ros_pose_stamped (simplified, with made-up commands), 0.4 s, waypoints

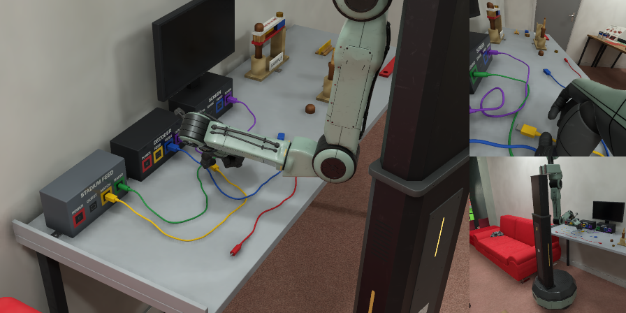R 467 37 42, 38 -10 -92, -25 -97 0, 14, tips 22 33 129, 23 80 131, 8 52 90, -13 48 79. Base. Camera -642 1056 1073, 60 -58 -56, -70 -72 0
pose: {position: {x: 0.4670, y: 0.0369, z: 0.0423}, orientation: {x: 0.972, y: -0.123, z: 0.201, w: 0.025}}
gripper: {position: 0.0143}
thumb: {thumb_x: 0.0219, thumb_y: 0.0327, thumb_z: 0.1291}
index: {index_x: 0.0230, index_y: 0.0800, index_z: 0.1306}
middle: {middle_x: 0.0081, middle_y: 0.0522, middle_z: 0.0895}
ring: {ring_x: -0.0134, ring_y: 0.0482, ring_z: 0.0794}
base: {forward: 0.0000, left: 0.0000, turn_left: 0.000}

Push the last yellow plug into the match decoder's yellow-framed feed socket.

pose: {position: {x: 0.4683, y: 0.0356, z: 0.0370}, orientation: {x: 0.973, y: -0.118, z: 0.198, w: 0.024}}
gripper: {position: 0.0149}
thumb: {thumb_x: 0.0219, thumb_y: 0.0326, thumb_z: 0.1291}
index: {index_x: 0.0230, index_y: 0.0807, index_z: 0.1298}
middle: {middle_x: 0.0081, middle_y: 0.0522, middle_z: 0.0897}
ring: {ring_x: -0.0134, ring_y: 0.0481, ring_z: 0.0794}
base: {forward: 0.0001, left: 0.0000, turn_left: 0.000}
